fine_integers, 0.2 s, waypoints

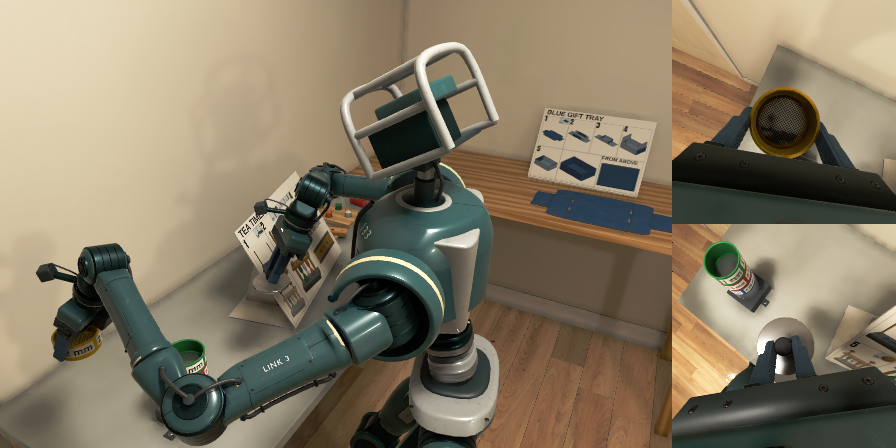R 348 -13 246, 38 27 -89, 58 -81 0, 23. L 611 288 243, 48 -2 -88, -3 -100 0, 82. Base. Camera -81 918 898, 26 -85 -46, -96 -29 0
34844,-1337,24607,-27781,-8946,-6821,2251,61106,28783,24271,30317,-494,7769,8184,0,0,0

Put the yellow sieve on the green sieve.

34838,-1426,24626,-27814,-8755,-6852,1145,61143,28675,24249,30346,-495,7763,6984,-78,210,267
